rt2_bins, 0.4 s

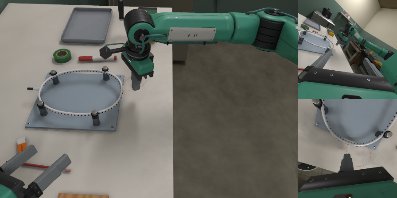R 684 -124 836, 5 3 -100, 94 -35 4, 0. L 585 242 965, 11 -99 -7, -89 -13 44, 110. Camera 219 363 1467, 45 -53 -72, -76 -65 0

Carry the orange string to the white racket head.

0 131 130 127 128 128 128 255 128 128 128 128 128 128 0
